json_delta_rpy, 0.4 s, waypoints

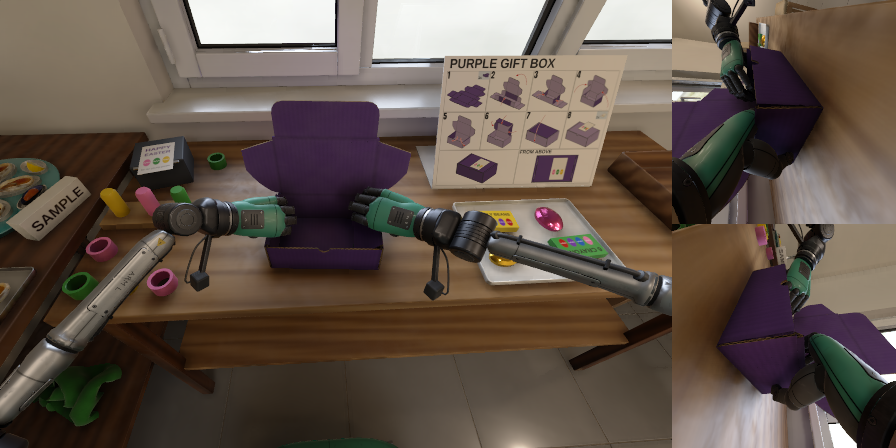R 563 -108 46, 73 13 -67, 13 94 32, 36, tips 15 24 123, 21 74 125, 4 76 125, -12 73 122, -27 75 109. L 570 91 25, 67 -11 -74, 9 99 -6, 3, tips 15 -37 123, 22 -55 124, 5 -56 125, -12 -57 121, -28 -58 110. Base. Head -3 40. Camera 150 -6 502, 66 -5 -75, -6 -100 1

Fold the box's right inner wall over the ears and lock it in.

{"right": {"position": {"x": 3.0, "y": -2.8, "z": -6.4}, "rotation": {"roll": -7.7, "pitch": -0.4, "yaw": 2.6}, "grip": 0.11, "thumb": {"thumb_x": 1.0, "thumb_y": 12.5, "thumb_z": -2.3}, "index": {"index_x": -0.1, "index_y": -8.7, "index_z": -2.1}, "middle": {"middle_x": 0.0, "middle_y": -6.6, "middle_z": -0.7}, "ring": {"ring_x": 0.0, "ring_y": -3.9, "ring_z": 0.0}, "little": {"little_x": 0.0, "little_y": -5.0, "little_z": 0.0}}, "left": {"position": {"x": 0.1, "y": 1.1, "z": -11.9}, "rotation": {"roll": -0.2, "pitch": -0.5, "yaw": -0.1}, "grip": 0.00, "thumb": {"thumb_x": 5.0, "thumb_y": -35.2, "thumb_z": -19.1}, "index": {"index_x": -1.9, "index_y": 15.7, "index_z": -7.2}, "middle": {"middle_x": -0.2, "middle_y": 10.7, "middle_z": -5.7}, "ring": {"ring_x": 0.7, "ring_y": 4.5, "ring_z": -1.7}, "little": {"little_x": 1.0, "little_y": 3.5, "little_z": -1.0}}, "base": {"forward": 0.1, "left": 0.0, "turn_left": 0.0}}
